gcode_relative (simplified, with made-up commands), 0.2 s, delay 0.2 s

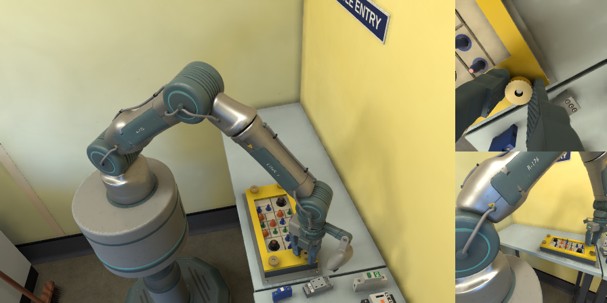R 405 -470 60, 1 0 -100, 40 -92 1, 27. Base. Camera 40 -889 973, 27 69 -67, 89 -45 -11

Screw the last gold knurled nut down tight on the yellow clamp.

G91 G1 X-4.4 Y0.9 Z0.0 A0.0 B0.0 C-21.0 S0.3
